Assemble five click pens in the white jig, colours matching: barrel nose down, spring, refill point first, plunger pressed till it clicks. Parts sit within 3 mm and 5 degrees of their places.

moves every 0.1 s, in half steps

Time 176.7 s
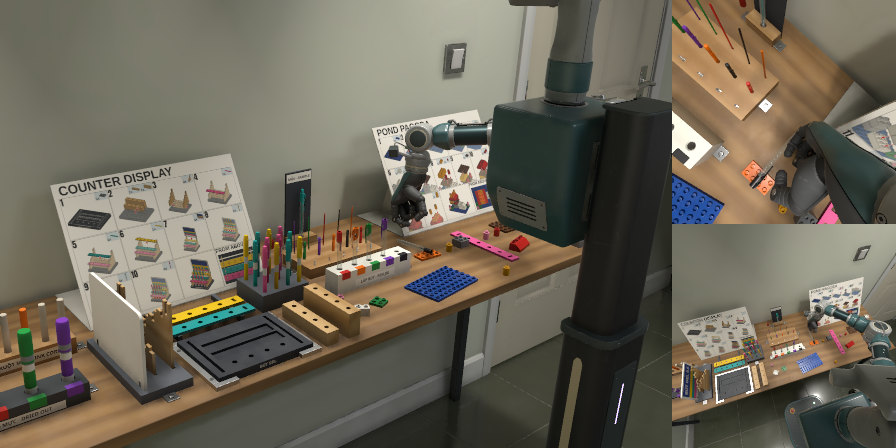C522 R558683702536578448435561545010t518529607i517565608m507543574r490540566l478539560e632615686

R503502490499446533500
R501506492504446534500
R503506493509448533500
R503506493511448534500
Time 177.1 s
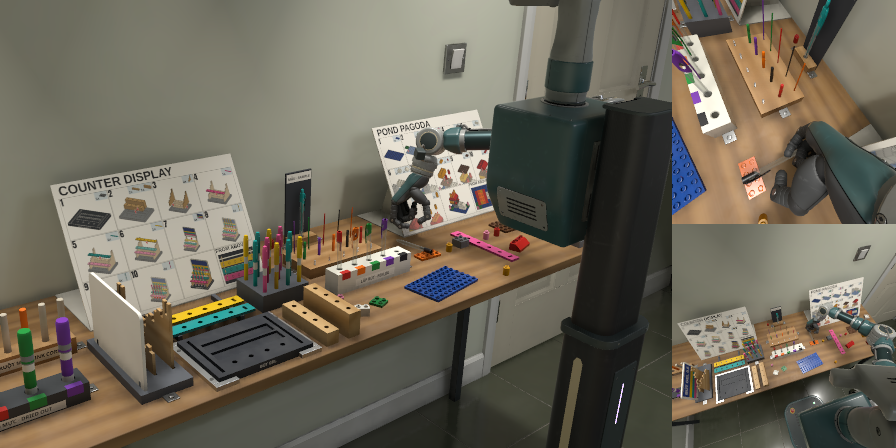C522 R559685701533588465409540515010t518529607i517565608m507543574r490540566l478539560e639618685

R501508494515448536500
R499508496520450535500
R501508494524454534500
R501508494527454535500e540506491
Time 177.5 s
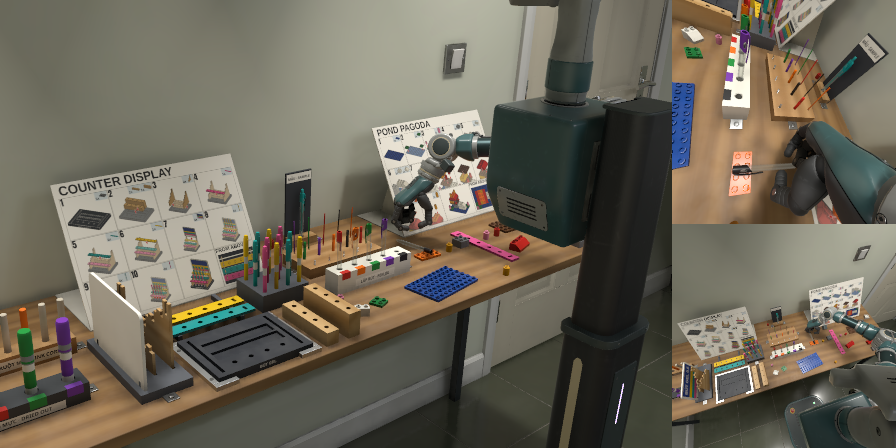C522 R558687701516598489402514484010t518529607i517565608m507543574r490540566l478539560e647621683

R501508494531456534500
R501508494535456532500
R501510494538458530500
R502510496541462530500
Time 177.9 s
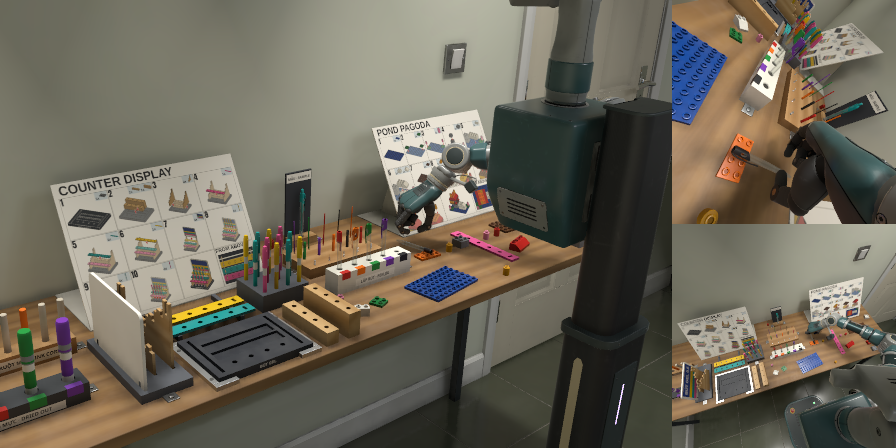C522 R557690702491598517411500455010t518529607i517565608m507543574r490540566l478539560e655623680

R502510496541464527500
R501512494541468523500
R499516496530476518500
R500516497518486512500
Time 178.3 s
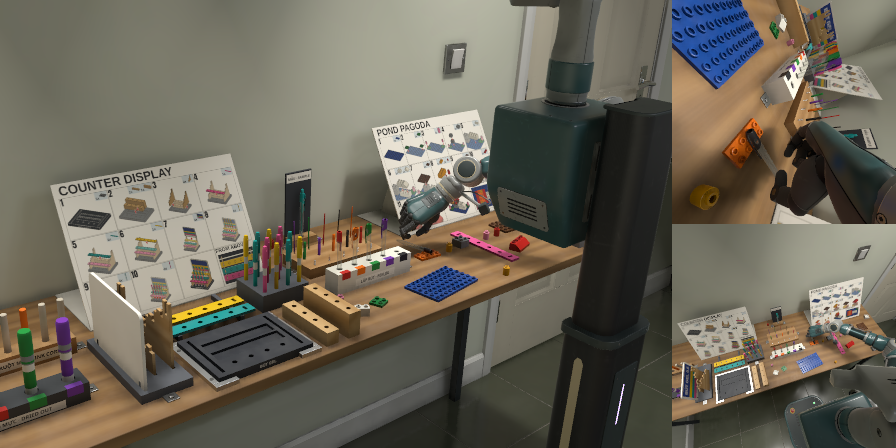C522 R557692702470588536422499437010t518529607i517565608m507543574r490540566l478539560e662626677

R502510499508494504500
R500502497503498500500
hold
hold
R500502493499504498500
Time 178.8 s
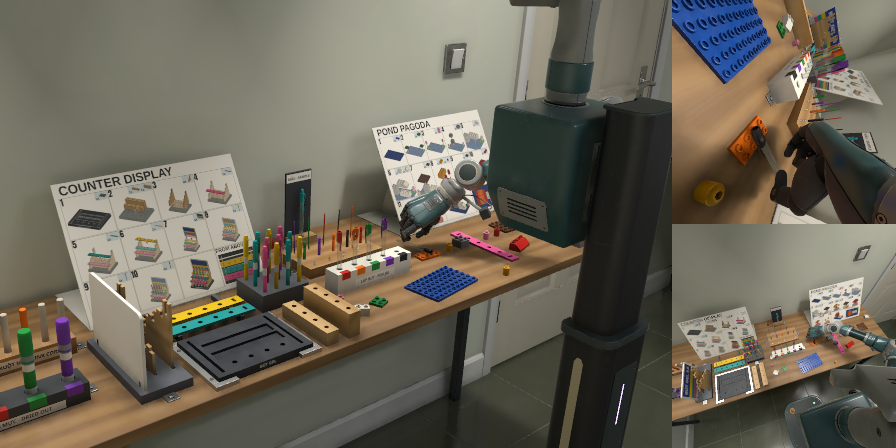C522 R557693702468587538423500436010t518529607i517565608m507543574r490540566l478539560e662627676

R500506490495506496500
R500508490495506496500
R501512492495506496500
R501516494
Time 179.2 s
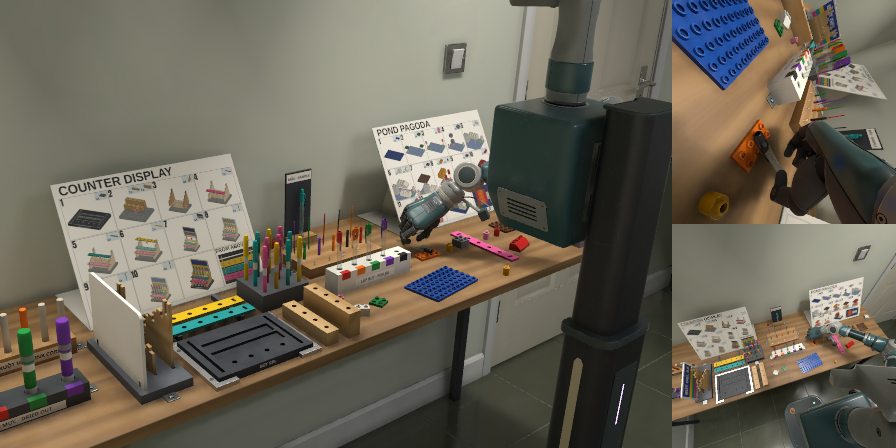C522 R557695701472589536420500439010t518529607i517565608m507543574r490540566l478539560e662627676

R499518496
R499512496
hold
hold
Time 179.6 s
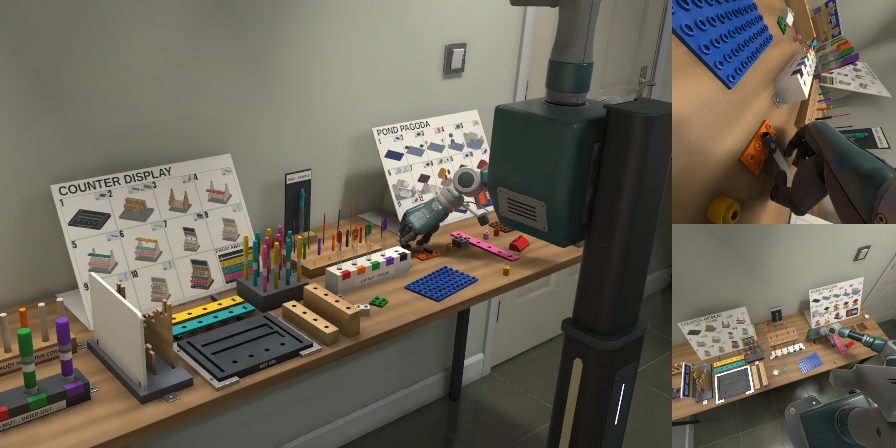C522 R557698700473589536420500440010t518529607i517565608m507543574r490540566l478539560e661628676

hold
R500500497
R499504498
R499508498
R500508497
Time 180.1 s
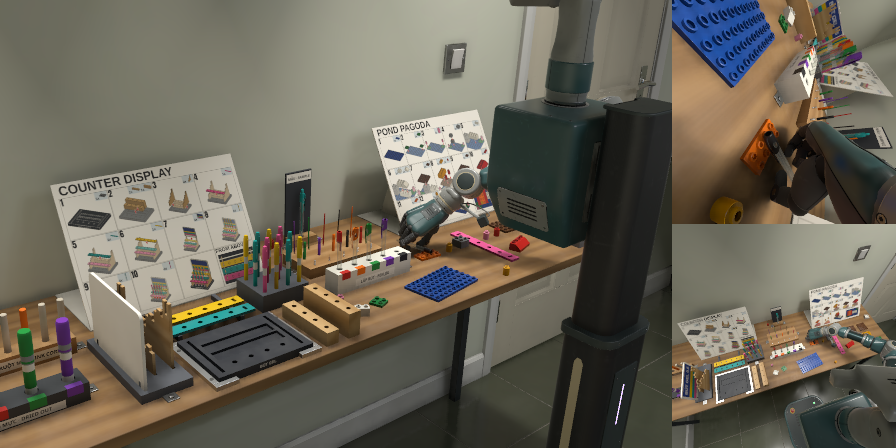C522 R557699700473589536420500440010t518529607i517565608m507543574r490540566l478539560e661629676

R500508497
R500508497
R500498497
hold
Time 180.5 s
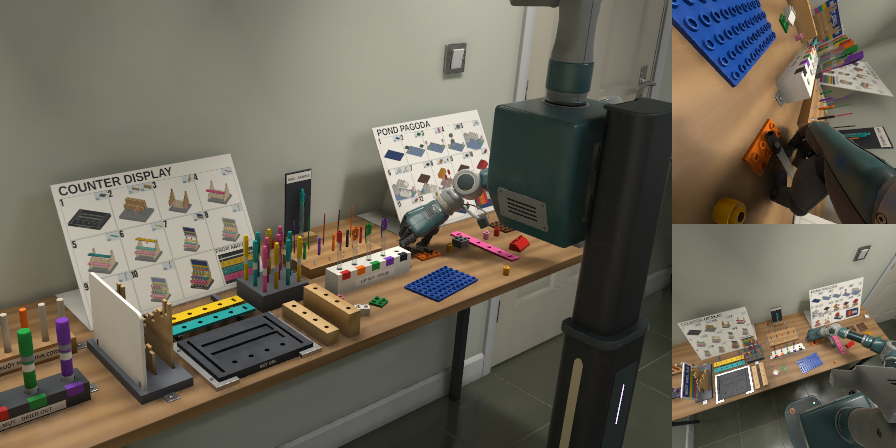C522 R557700700473589536420500440010t517529606i517565608m507543574r490540566l478539560e661629676

hold
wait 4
R500494497
R500492497t500503500i500497500
R499492498t500505500i501495500
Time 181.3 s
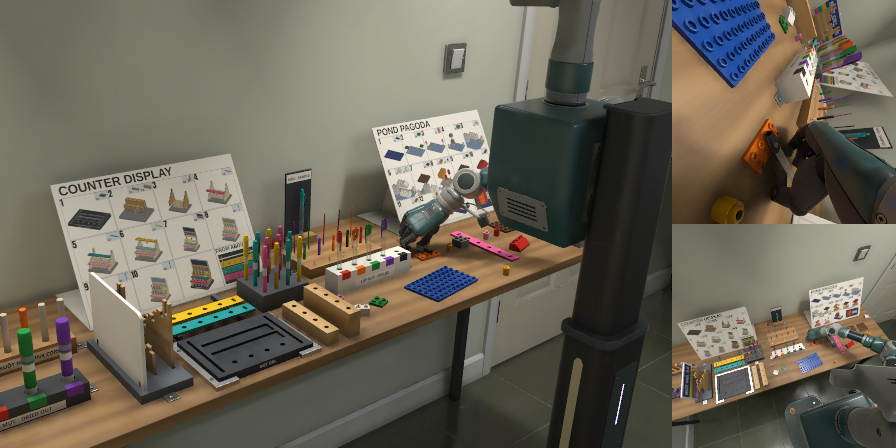C522 R557699700473589536420500440010t517529606i517565608m507543574r490540566l478539560e661629676

Ri501495500
Ri501495500
Ri500495500
Rt500501500i500495500
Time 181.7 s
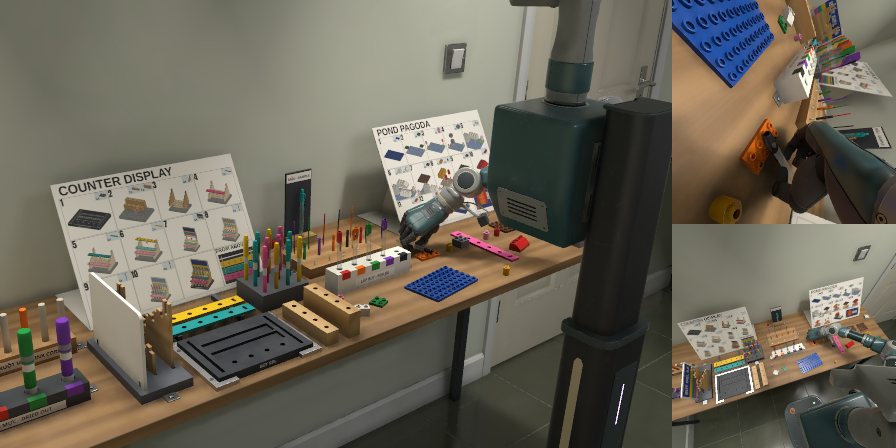C522 R557699701473589536420500440002t517534607i518558608m507543574r490540566l478539560e661629676

Rt500498499i500499499
Rt501502498i501497498m500500499r500500499l500500499
Rt501506497i501495496m500500497r500500497l501500497
Rt501508496i501493496
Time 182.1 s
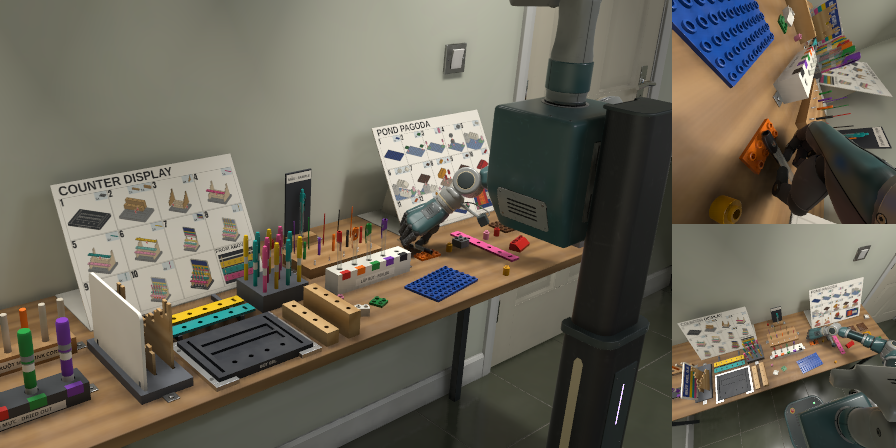C522 R557699701473589536420500440000t518534605i519556607m507543573r490541565l479539558e661629676

Rt500506497m500500497r500500497l501501497
Rt500507497i501492496m500500497r500500497
Rm500500497r500500497l500500498
Rt501507497m500500497r500500497l500500498
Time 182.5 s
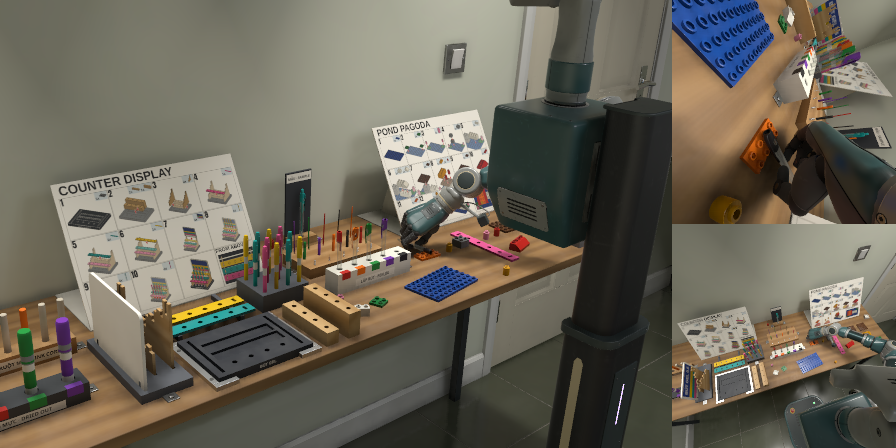C522 R557699701473589536420500440000t517535605i518556608m507543569r490540561l479540555e661629676

Rm500500497r500500497l500500498
R499496496
R499486496i502492495m500500497r500501498l500501498
R500472497
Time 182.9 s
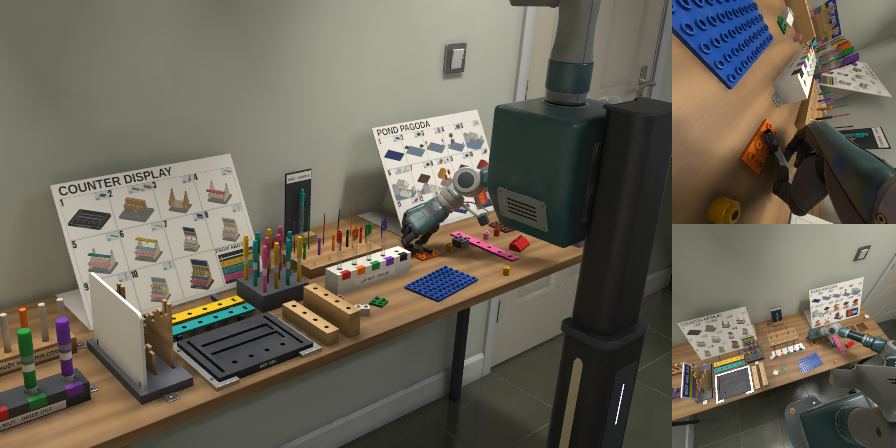C522 R557698700473589536420500440000t518535605i519556608m507543566r491541558l479540553e661628676

R499464498
R498464497m500501498r499501499l500501499
R500478497t501506498i501493496
R500492497t500503499i500495497m500501499r499501499
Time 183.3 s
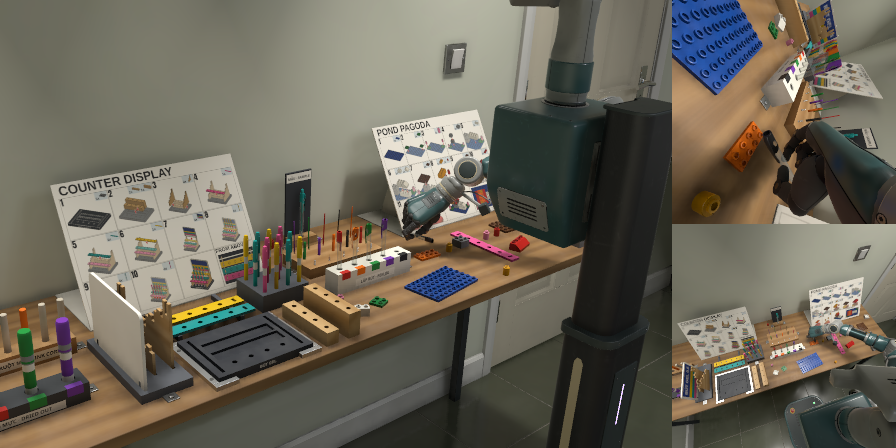C522 R557691700473589536420500440000t518535605i520556608m507544563r490542557l478542551e663626677

Rt500502500i500496498
Rm500500501r500501500
R500496497500502500500l500500501
R499486496497504500500
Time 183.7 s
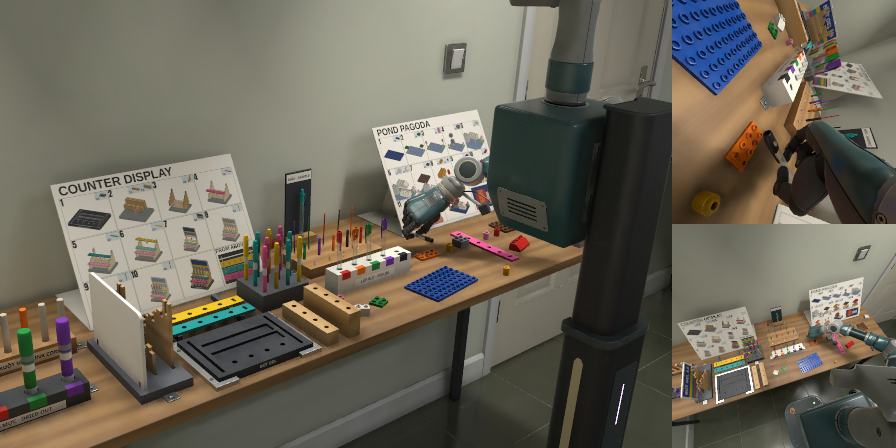C522 R557691700473589536420500440001t517535606i519556608m507544564r490543556l478542551e663625677

R497478492493510500500
R496476491486518500500
R495476489481522501500
R495478489478526501500
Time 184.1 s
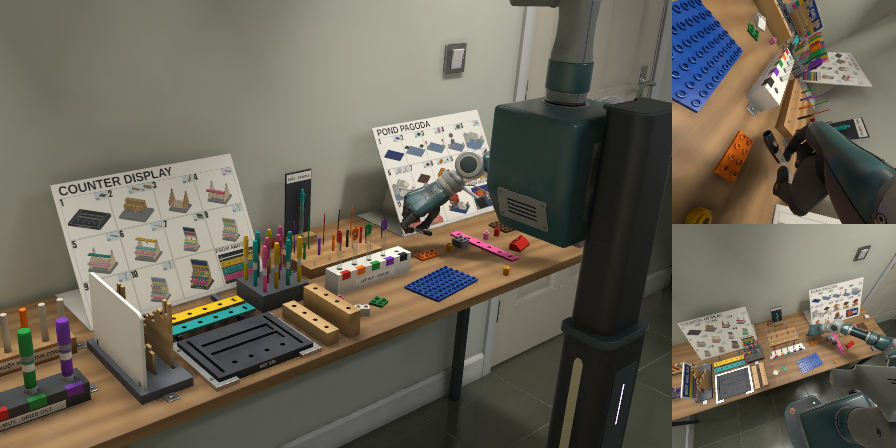C522 R557687699477593530413494450001t517534606i519556608m507544564r490543557l478542552e664624677

R495480486477528502500
R495482486477528502500
R495484486478528503500
R495484486478526503500
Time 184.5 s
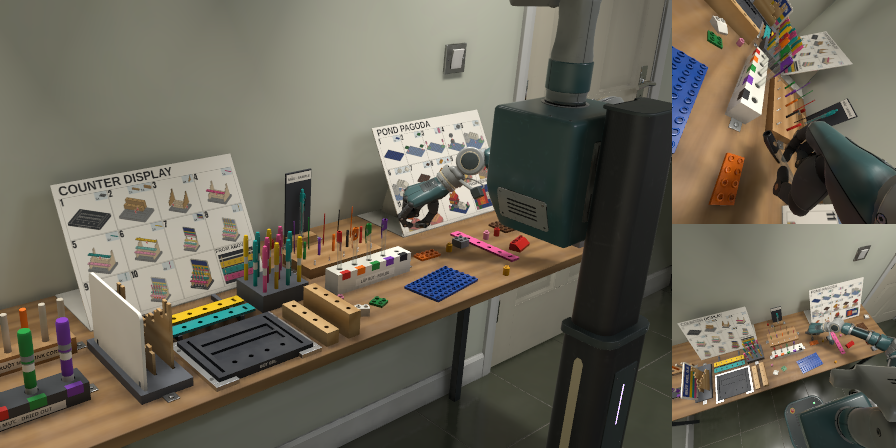C522 R556683696481596518405486471001t517534606i519556608m507544564r490543557l478542552e665623677

R495484486478526503500
R495484486476526505500
R494486485477526506500e509494499
R495486486477528506500
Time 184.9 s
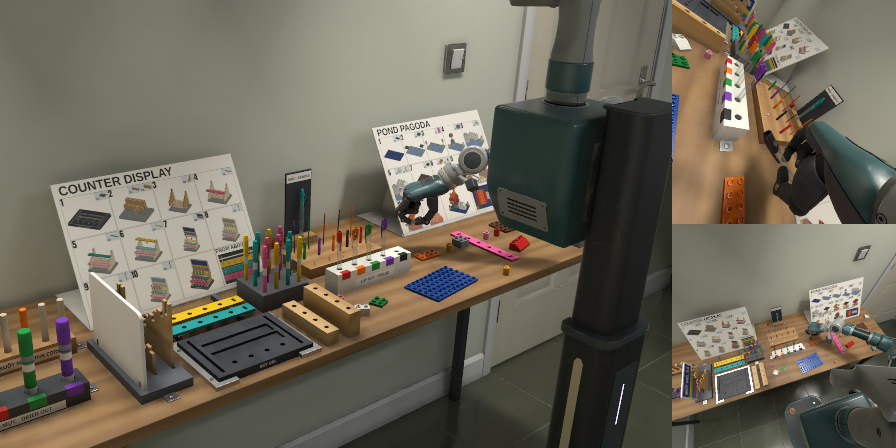C522 R555680693480598505402480493001t517534606i519556608m507544564r490543557l478542552e666623677

R495486486477526506500
R496486483476526507500
R497486485476526507500
R497488485476524507500
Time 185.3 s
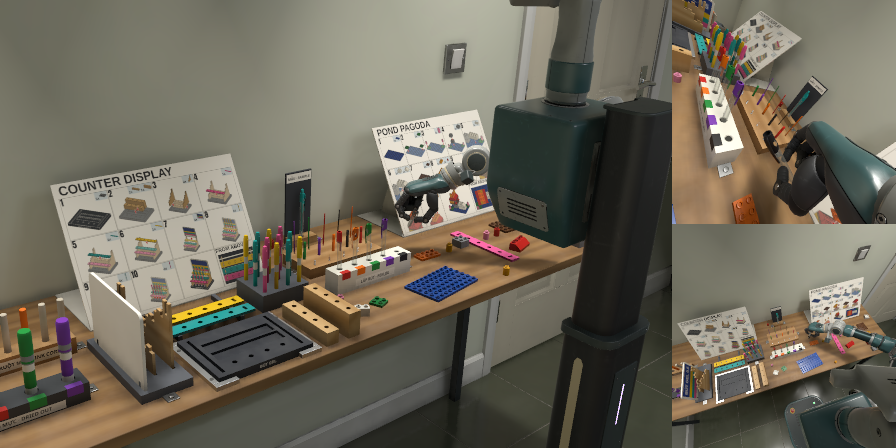C522 R554677690475596492404477517001t517534606i519556608m507544564r490543557l478542552e668622676

R494488485476524507500
R494488485476524507500
R496488483475524510500
R496490483475524510500
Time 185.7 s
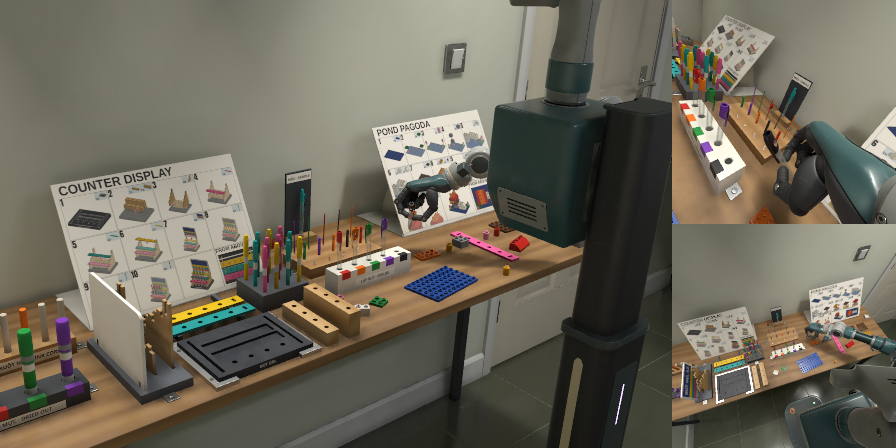C522 R552674687467592479411476539001t517534606i519556608m507544564r490543557l478542552e670624674

R496488483475524510500
R493488483475524510500
R495490482474522511500
R495490482474522511500
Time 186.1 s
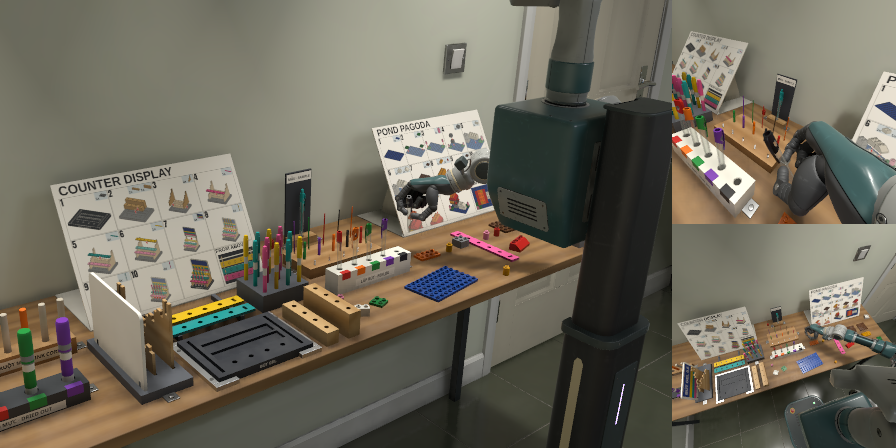C522 R551672683455584469421479558001t517534606i519556608m507544564r490543557l478542552e673626671

R496490483474522511500
R493490480475522513500
R493490480475522513500
R492490479475520513500
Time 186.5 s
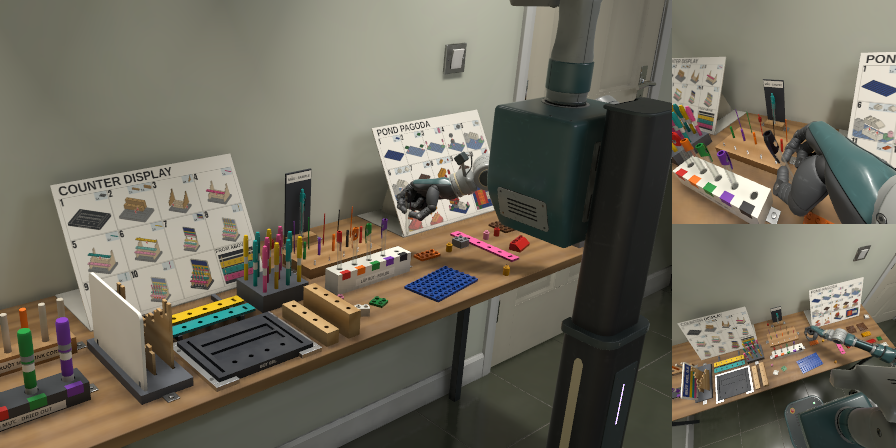C522 R549669680442572462434486574001t517534606i519556608m507544564r490543557l478542552e675632667

R492490479473520514500e508524480
R492490479473520514500e505526477
R492490474473518514500e504534470
R486490463478514511500e497544465
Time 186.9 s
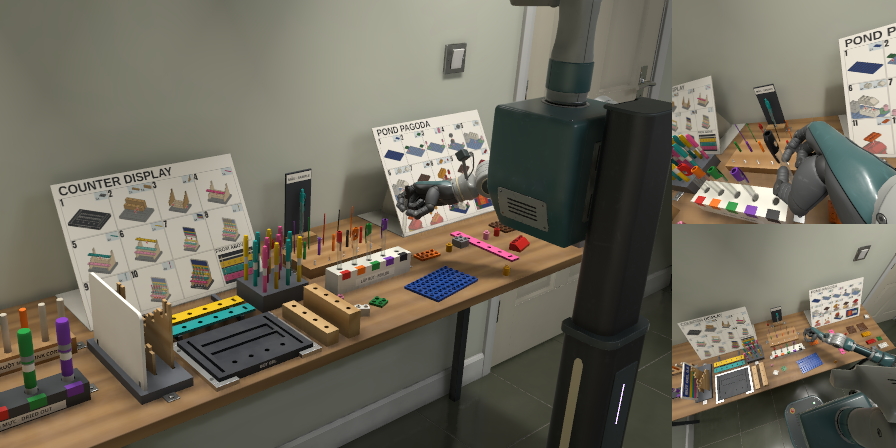C522 R547667676430558458446496584001t517534606i519556608m507544564r490543557l478542552e676638662

R482492454484510509500
R484506460
R489520471498502501500
R494516485
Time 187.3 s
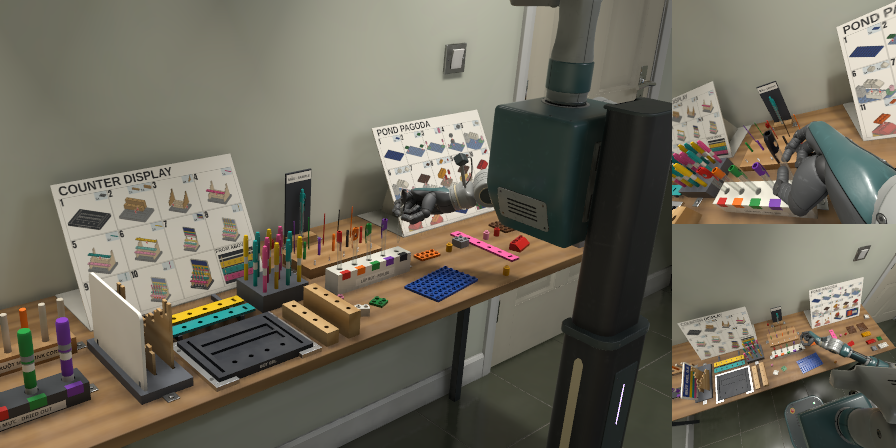C522 R544667668426552458451500587001t517534606i519556608m507544564r490543557l478542552e673648655

hold
hold
R499502498502500496500
R499504498507500493500
